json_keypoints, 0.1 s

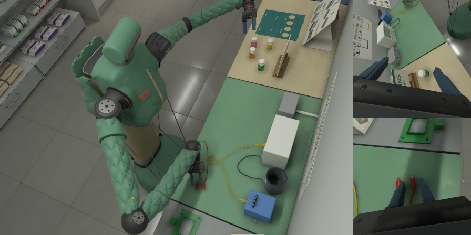R 534 -263 34, 31 -59 -74, -89 -46 0, 34. L 454 687 296, 31 -71 -63, -61 36 -71, 110. Base. Camera 967 -737 1649, -38 41 -83, 87 47 -16
{"right": {"points": [497.1, -191.6, 123.1, 557.9, -250.6, 33.9, 510.2, -275.3, 34.0]}, "left": {"points": [416.9, 772.2, 371.9, 414.9, 710.7, 250.0, 493.8, 663.5, 341.9]}, "base": [0.0, 0.0, 0.000]}

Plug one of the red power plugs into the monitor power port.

{"right": {"points": [498.6, -196.4, 109.1, 559.4, -255.2, 19.9, 511.7, -280.0, 19.9]}, "left": {"points": [417.1, 772.1, 372.0, 415.0, 710.7, 250.1, 493.9, 663.3, 342.0]}}
